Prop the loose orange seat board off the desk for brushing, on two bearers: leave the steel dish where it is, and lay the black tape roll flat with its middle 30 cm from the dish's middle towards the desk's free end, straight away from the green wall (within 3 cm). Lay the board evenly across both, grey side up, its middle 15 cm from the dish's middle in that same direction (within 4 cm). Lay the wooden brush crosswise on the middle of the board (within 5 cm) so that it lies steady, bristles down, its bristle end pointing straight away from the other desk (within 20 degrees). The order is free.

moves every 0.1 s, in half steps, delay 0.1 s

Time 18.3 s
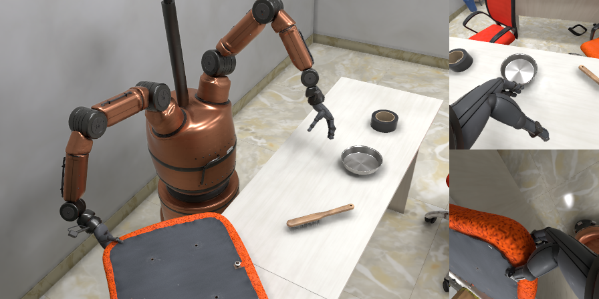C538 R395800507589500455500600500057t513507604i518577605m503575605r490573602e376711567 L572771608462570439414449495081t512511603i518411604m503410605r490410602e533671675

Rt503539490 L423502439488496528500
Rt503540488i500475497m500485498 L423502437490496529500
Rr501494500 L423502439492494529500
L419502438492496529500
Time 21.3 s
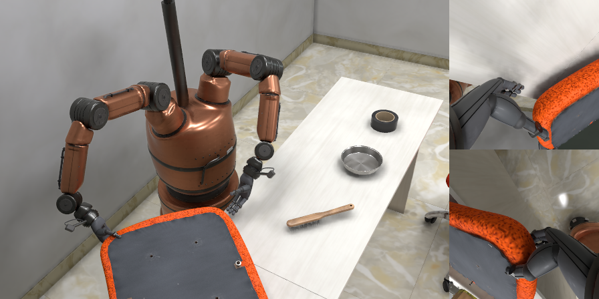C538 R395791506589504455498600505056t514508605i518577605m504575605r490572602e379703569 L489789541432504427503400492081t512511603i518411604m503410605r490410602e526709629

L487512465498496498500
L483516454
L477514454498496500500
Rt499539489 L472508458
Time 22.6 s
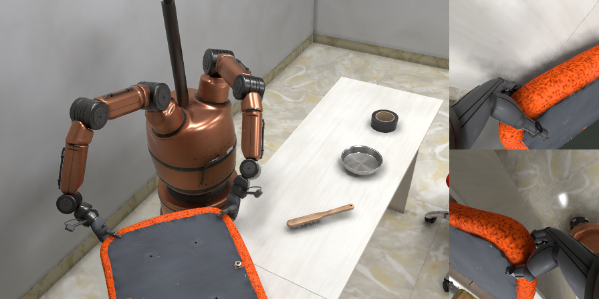C538 R395791506589504455498600505056t514508605i518577605m504575605r489572602e379703569 L477793522434503425503400493081t512509604i518412605m503411605r490411602e510720617

Lt500492501i500506501m500506500r500505500
R502496502496500497500t498539489 Lt500494500i500506500m500506500r500505500
Lt500494500m500506500r500505500
R500496500 Lt500495500i500504500m500505500r500505500
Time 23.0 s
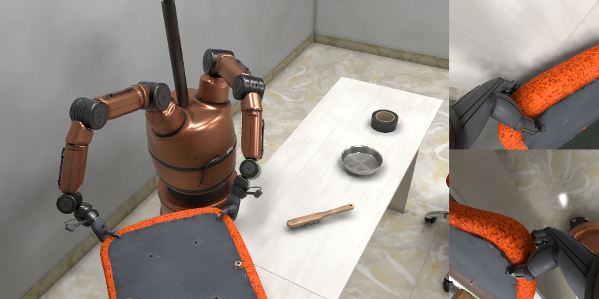C538 R395791506589504455498600505056t513508605i518577605m503575605r489572602e378703569 L477793522434503425503400493068t513501604i517421605m504419605r490418602e509720617

Lt500494500i500505500m500505500r500505500
Lt500494500i500505500m500505500r500505500
Lt500495500i500505500m500505500r500505500
Lt500493500m500502500r500506500
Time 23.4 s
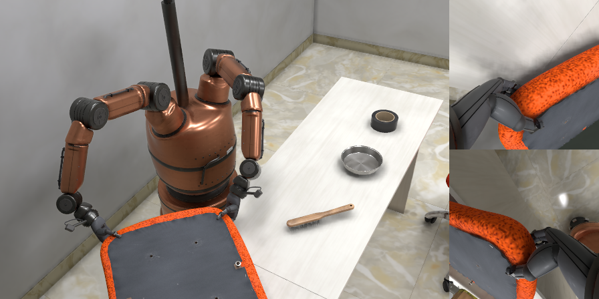C538 R395791506589504455498600505056t513508605i517577605m503575605r489572602e378703569 L477793522434504425503400493060t513497604i518424605m504424605r490425602e509720617

Lt501477498i500512500m500506500
Lt502462493i500520499m500510499r500505500
R500494502495500497500 L500496502498500500500t503459490i499523498m500512499r500506500
R500490502493500496500 L500492502496500499500t503459489i499524497m500514498
R500484500491500496500 L500484502492500498500t503459489i499525497
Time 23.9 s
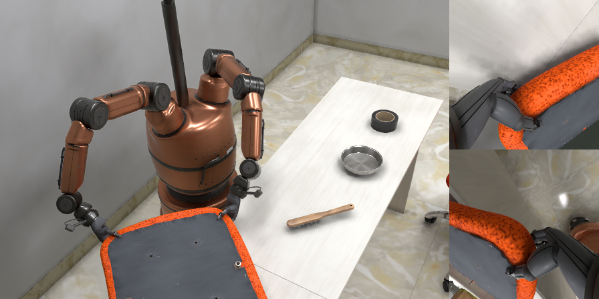C538 R395791506589503455498600504056t513508605i517577605m503575605r489572602e378703569 L477793522434503425502400494057t513494605i517425605m503424605r490425602e510719618

R502478500485500495500 L502474502486500497500
R502472502481502492500 L502468500482500496500
R500470502479502492500t495539488i501473498r501494499 L500466500480500496500
R498470500479500492500 L500466500480500498500t497460488i501527497r501506500
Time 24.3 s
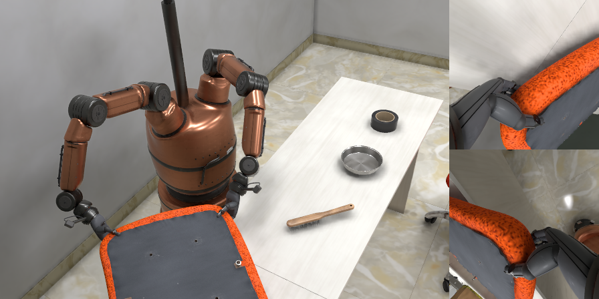C538 R395787506589499455499600497056t517508605i516578605m502575605r489571602e377700571 L477788522434499425499400502057t517493605i516424605m502424605r489427602e515717620

R500476502479500492500t492539488 L502470500482500500500
R500484502 L502478500485500501500t495460488
R500490502489500492500 L502486498
Rt491539487r501494500
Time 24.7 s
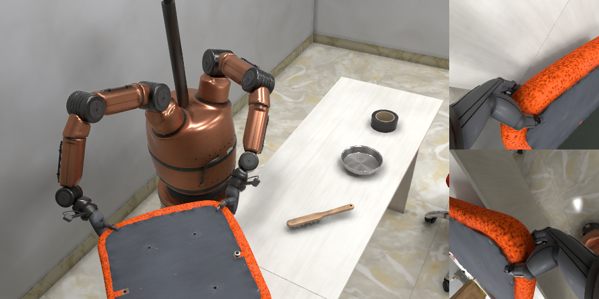C538 R395782506589494455501599489056t517508605i516578605m503575605r489571602e376699572 L477783522434494425496401511057t516493605i517424605m502424605r489427602e519717622

L500496500
Lt495461488m502514498
R505496503t490539487m502485498r502494500 L505494503
R513494505 L513494509496498501500
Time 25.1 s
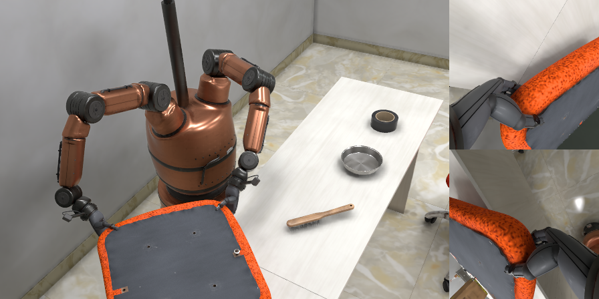C538 R395783506589493456502599488056t516508605i516578605m503575605r489571602e376699572 L477783522434494425497401511057t516493605i517424605m503424605r489426602e519716622

R527490510493498494500 L525490519496496501500t494461488
R542488517491494496500 L539486530493496503500
R558484524491492496500 L555484542493494503500
R574480529493492494500t490539487 L569480551494492501500
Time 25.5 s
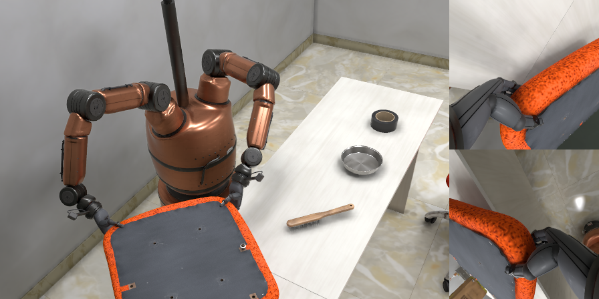C538 R402781509591492458503599488056t515508605i516578605m503575605r490571602e378695573 L484782527437494423496401511057t514493605i517424605m503424605r489426602e529714629

R585480534493492494500 L578478559494492501500
R591480535491490496500 L581478564494490501500
R593480535491488496500 L582480566494490501500t494461488r502507500
R592482537491488494500t489539487m502485498 L582480568494490499500
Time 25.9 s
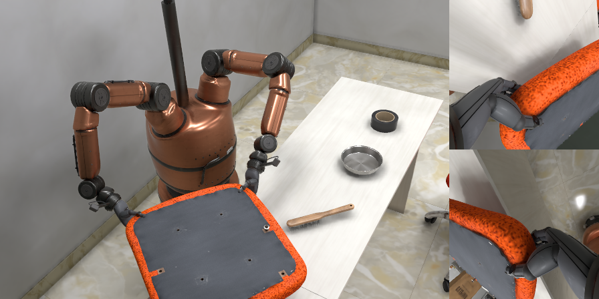C538 R422778516593492465504599487056t515508605i516578605m503575605r490572602e384688574 L501778540443494418495401511057t514493605i517424605m503424605r489426602e544712645

R592484539491490494500 L580482567494490499500
R592484539491490494500 L580484567494490501500
R594486540493488494500 L582486570494490501500
R594488540493488496500 L580488569494490499500
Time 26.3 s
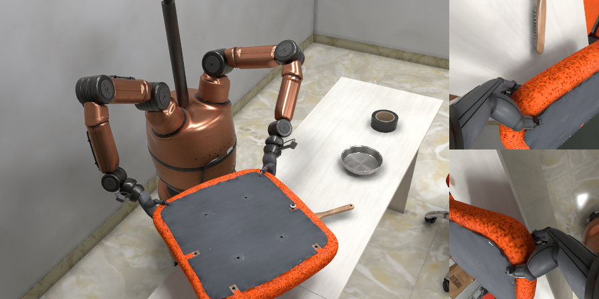C538 R442775525596490473506599487056t514508605i516578605m503575605r490572602e389685574 L520775555450493414494401511057t513493605i517424605m503424605r490426602e554709663

R594490542491490496500e520496492 L579490571494490499500
R591490543493490494500e520500490 L577492573496490499500
R591492543493488494500e521504486 L575494573496490499500
R591494545493488496500e526508483 L575496573494490499500t494461488r501506500
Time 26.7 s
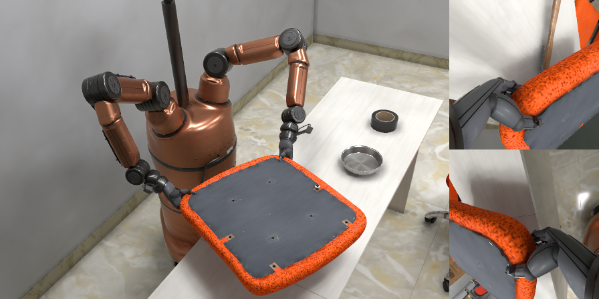C538 R463774534598490481507599487056t514508605i516578605m503575605r490572602e395684572 L538773571457493410492401511057t513493605i517424605m503424605r490426602e557704680

R590496547493488496500e530510482 L575496574494490499500
R590496549493488494500e535512479 L572496578496490499500
R590496549493490494500e543510478 L569496580496488499500
R590496551493490494500e549508479 L569496580494488499500
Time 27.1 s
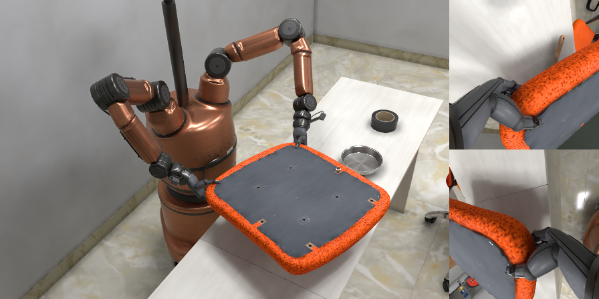C538 R483774545599490490508599487056t514508605i516578605m503575605r490572602e403686568 L555773588464493407492401510057t513493605i517424605m503424605r490425602e556700694

R587496553493488494500 L567498581494490499500
R587496555495488495500 L567496583496490499500
R586496556495488495500 L565496583496488499500
R584496558493488494500 L562496584494488499500
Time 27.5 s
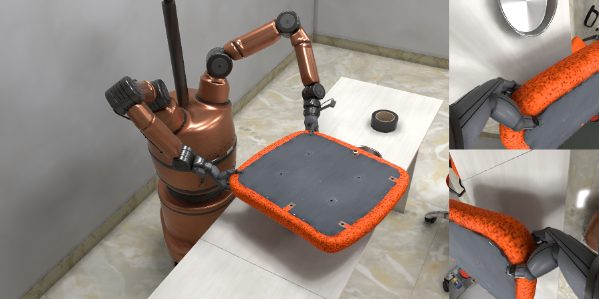C538 R503774557600491498509599488056t514508605i516578605m503575605r490572602e417688566 L570773607473493404491401509057t513493605i517424605m503424605r490425602e554697705

R584496560493488494500 L560496586495488497500
R583496562493488494500 L560496588495488497500
R581496564495488495500 L557498589495488497500
R579498563495490495500 L555500589496488499500
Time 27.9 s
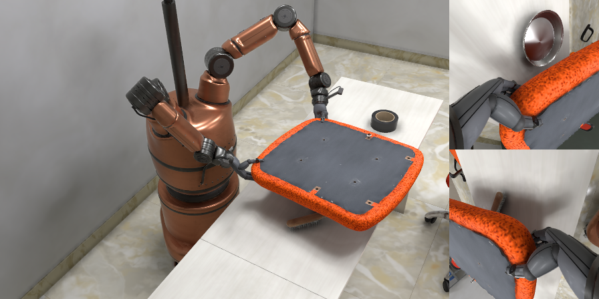C538 R521774571599491508510599489056t514508605i516578605m503575605r490572602e433689567 L584773626482493402490401509057t513493605i517424605m503424605r490425602e551695714

R578500567495490495500 L553500590496488499500
R578502567495488495500i502472498m503485499 L551502590495488497500
R576502569495488495500 L551502592495488497500t493461488
R573504570495488493500e567522520 L549504592495488497500
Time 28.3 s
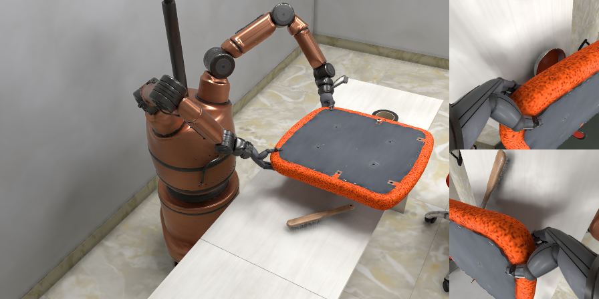C538 R539775586598491516510599490056t514508605i517578605m504575605r490572602e450691572 L596775647491493401490401508057t513493605i517424605m503424605r490425602e549696720

R575506571493488493500e572520529 L548506594495488497500
R575506571493490494500e580512547 L546506593496488497500
R573506574495490495500e582506560 L546508593497488495500
R573508574495488495500e574514558 L544508593495488495500
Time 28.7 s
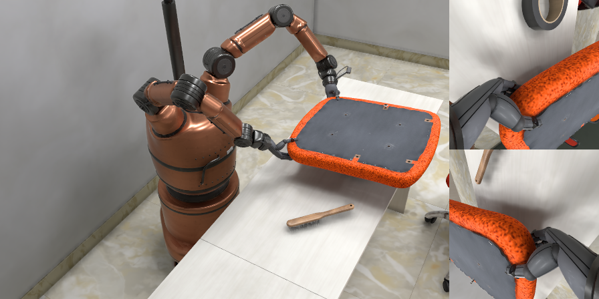C538 R555777602596491525512599490056t514508605i518578605m504575605r490572602e467695581 L607776668500493400489401507057t512493605i517424605m503424605r490425602e548701727

R568510569495488495500e564520554 L541510588495488497500
R561512563495490493500e558520555 L537512579496490497500
R548516553495492493500e550524547 L530514563497492495500
R539520541495494495500e536528532 L523518550497492495500
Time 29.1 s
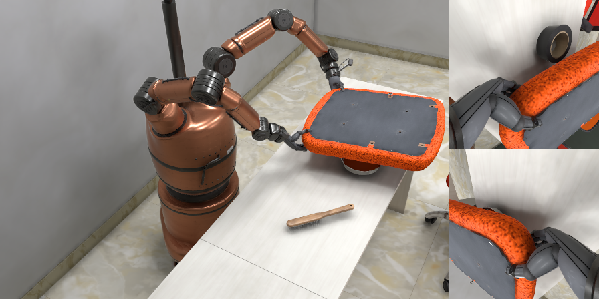C538 R569780618594491534513599491056t514508605i518578605m504575605r490572602e479700591 L615780687507493401489401506057t512493605i517424605m503424605r490425602e549708731

R525520528e527528520 L514522531
R511522515e518524512 L507522514
R505522505497500493500e513520507 L504520503
R502518500497500495500e509518504 L502518498498498498500t495461489m502515499r500507500
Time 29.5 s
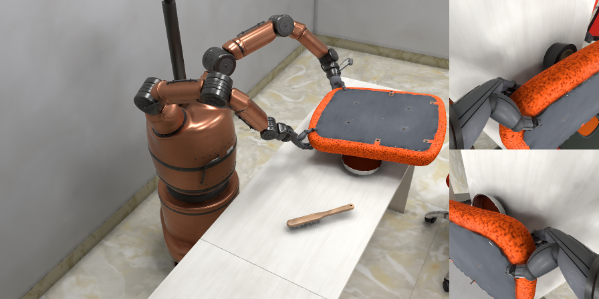C538 R574786623593492535512599492056t514508605i518578605m504575605r490572602e483706593 L618785694510493401489401506057t512493605i517424605m503424605r490425602e550715733

R500514500498500500500e504512501 L501512496500498500500
R498508498502500502500e500506498 L499506496501500504500
R498504500502500502500e500500500 L498500498503500507500
R500502500502500502500e502500502 L498500498503500505500
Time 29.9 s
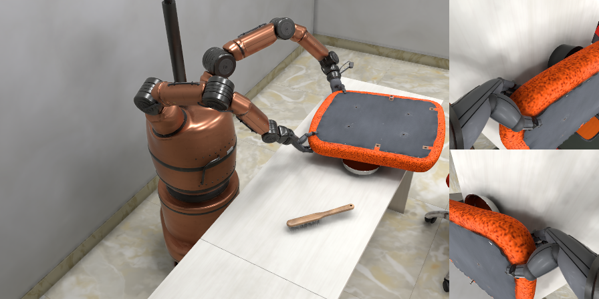C538 R574789623593495536508600495056t514508605i518578605m504575605r490572602e483707592 L618789694511496401494400503057t512493605i517424605m504423605r489425602e551716731

R500502502502500502500e503500505 L500498500502500502500
R500502502e504496509 L498498500500500502500
R500500500496500497500e506496511 L498500500
Ri501474498r500494499e504496509 Lt498461489r501507500
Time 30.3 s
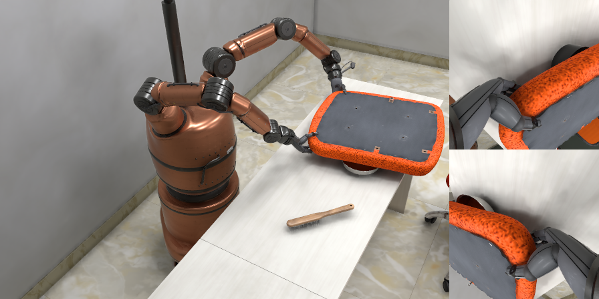C538 R574790623593497535504600498056t513508605i518577605m504575605r490572602e483708592 L618789694511499401498400500057t510493604i518424605m504423605r490425602e552715730

Re504496509 L498498500498500498500
Re504496509
Re504496509
Re504496509
Re504496509
R500500502502500500500t494521496i501487500m501493499r500497500e504496509 L498500500t499479497i500513500m500508499r500503500
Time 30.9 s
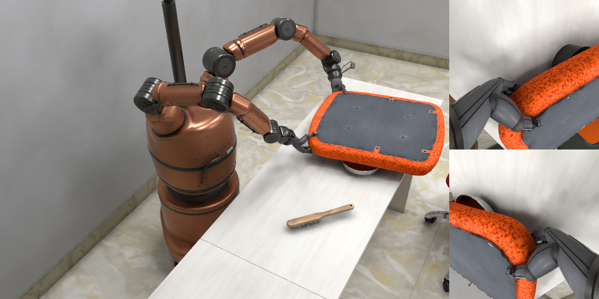C538 R574790623593497535504600498056t513508605i519577605m504575605r490572602e483708592 L618789694511499401498400500057t510493604i518424605m504423605r490425602e552716730

Rt501500500i500500501m500499500r500499500 Lt499500500i500500501m500501500r500501500
R500498500498500500500t500498500i500502500m500502500r500502500 Lt500502500i500498500m500498500r500498500
Rt499496500i500504500m500504500r500504500 Lt499503499i500496499m500495500r500495500
Rt499487498i500508499m500510500r500510500 Lt499511498i500490499m500489500r500489500
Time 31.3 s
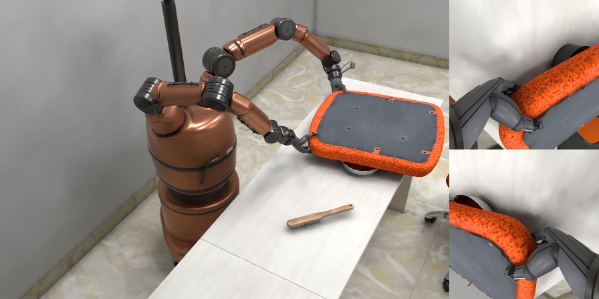C538 R574790623593498536503600500062t513505605i519580605m504578605r490575602e483707592 L618789693511499401497400501063t512497604i518422605m504421605r490422602e552716730

Rt500485499i499509499m499514500r500514500 Lt500515498i500488499m500489500r500489500
Rt500491500i499507499r500508500 Lt501510500i500495500m500495500r500495500
Ri499501500m499501500r500502500 Lt502502501i500502501m499502500r500501500
R496502499t499500500r500501500 L497498504t501498501i500502501m499501500r499500500
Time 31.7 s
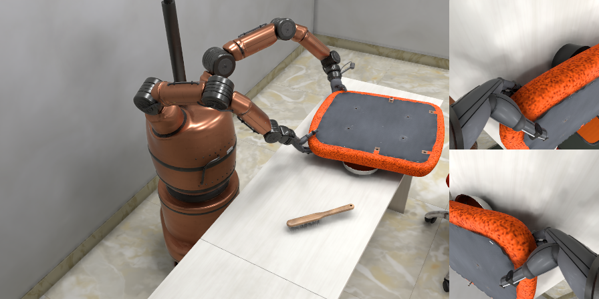C538 R574790623593498535503600499081t513492604i518589604m504590605r490586602e483707593 L618789693511499401497400501081t512510603i518413605m504413605r490414602e552716730

R489500496i500497501m500496500 L494498511r500499500
R475500491 L487500522
R460500486 L478500536
R449500481 L470500549
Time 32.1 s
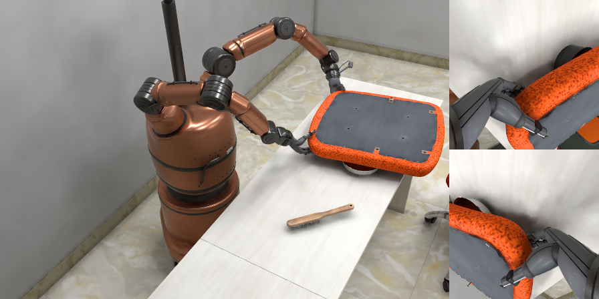C538 R569790621594498535503600499081t512491604i518586605m503587605r490587602e481705591 L615789698511499401497400501081t512508604i518414605m503413605r490413602e550715733

R439500477t500501500 L464500558
R434496472 L463496560
R435490468500502500500 L466492556502504498500
R439478461500506500500 L472482547504510499500
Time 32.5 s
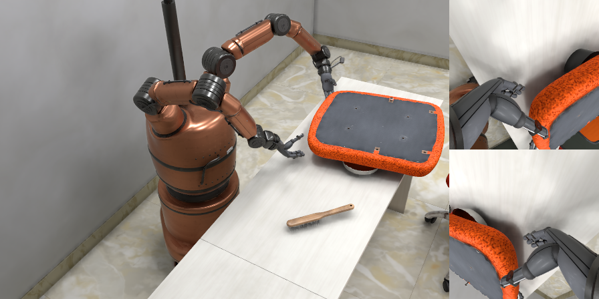C538 R555789615594498535503600499081t512493604i518586605m503587605r490587602e474700585 L608789711510499400497400500081t512508604i518414605m503413605r490413602e546713738

R446464454500508500500 L483466535509514498500
R450454445500512500500e442454476 L490452520511522494500
R452446437500516500500 L496442507514528493500
R455442432500516500500 L502438498516530493500
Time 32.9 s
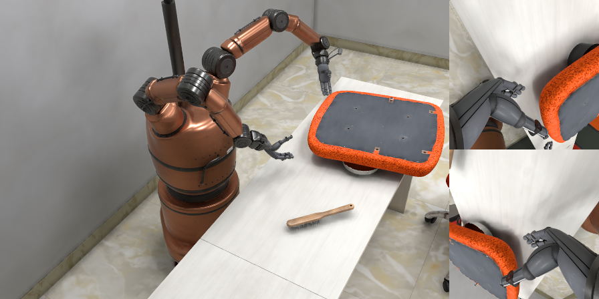C538 R544780602597498526503600499081t512493604i518586605m503587605r490587602e462689580 L604779716494508400493401493081t512508604i518414605m503413605r490413602e545707737

R456446428500516500500 L503440496516530491500
R452454425500518498500 L500446488514532491500
R451462423500520498500 L497452477515532489500
R449472420500520500500 L493458462515532489500
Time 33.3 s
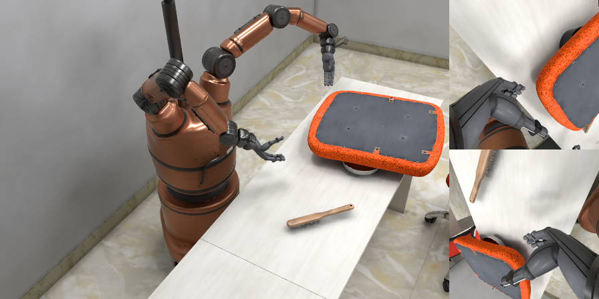C538 R534769585599497512503600498081t512493604i518586605m503587605r490587602e447680578 L604768714472521406483403484081t512508604i518414605m503413605r490413602e546700731

R447480418500520500500e439484488 L488462449515532489500
R445490417500520500500e444492484 L485468436513530486500t500487501i500511500m500512500r500511500
R446496415500522500500e450496486 L481474423513530486500
R446498415500522500500 L476482416513530486500t500489500i500509499m500511500r500510499
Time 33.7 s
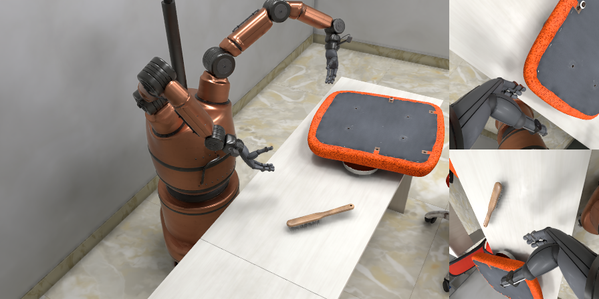C538 R522767566600498496502600498081t512493604i518586605m503587605r490587602e434678575 L600761700454534418469407480063t512498605i518423606m503422605r490422603e544689723

R446498413500520500500 L475488411511532486500t500494499
R446498413500520500500 L474490409511532484500t500498499i500504500m500504500r500505500
R446500415500522500500 L474492407511530484500t500498500m500501500e486468467
R446500415500522500500 L474494407509530484500t501490500i500508500m500504500
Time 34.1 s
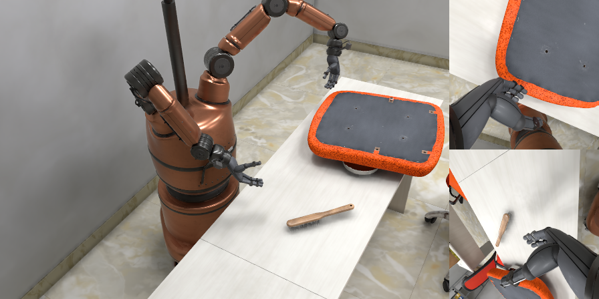C538 R510767547598498480502600498081t512493604i518586605m503587605r490587602e425678573 L594759681441547434453414481053t513493604i518428605m503428605r490428602e541681714

R446498415500522500500 L474498409509530484500t500495500i500502500m500501500
R448498416500522500500 L475498411509530484500t500501500i500499500m500501500
R446500415500522500500 L475498411508530483500
R446500415500520500500 L475496411508530483500
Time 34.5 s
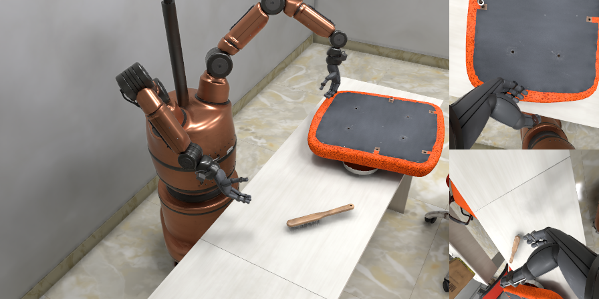C538 R498767527593498464501600497081t512493604i518586605m503587605r490587602e419679572 L589759661434558453439422488048t513490605i518430605m503429606r490429602e540677706

R448500416500520500500 L475496413508530481500t500502500
R448500416500522500500e474516487 L473498413508530481500
R449500418500522500500 L473498415506530481500
R455498430500518500500 L474498417506530483500
